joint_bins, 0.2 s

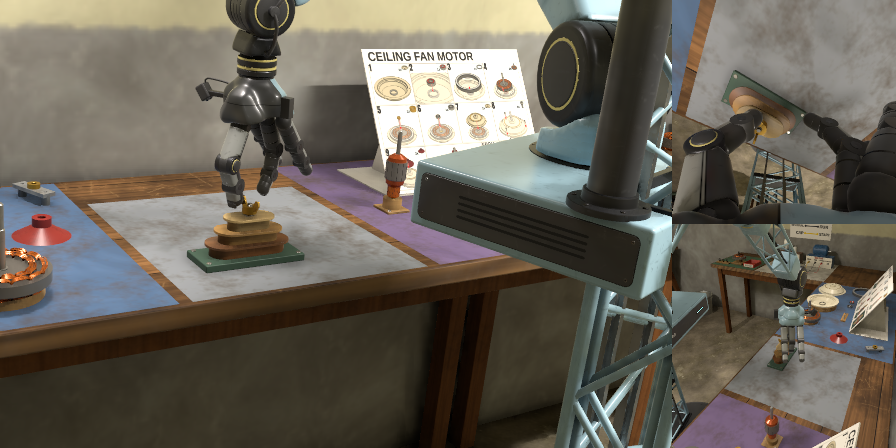R joints 33 47 60 127 118 -47 -33, 551 128 105, 0 -2 -100, 22 -98 2, 56, tips 0 -42 176, 30 125 157, 0 38 178, -30 122 159. Torso joints 522. Camera -452 1152 540, 59 -74 -32, -76 -65 10

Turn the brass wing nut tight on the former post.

136 126 128 133 127 130 124 92 128 128 128 128 128 128 128 128 128 128 128 128 128
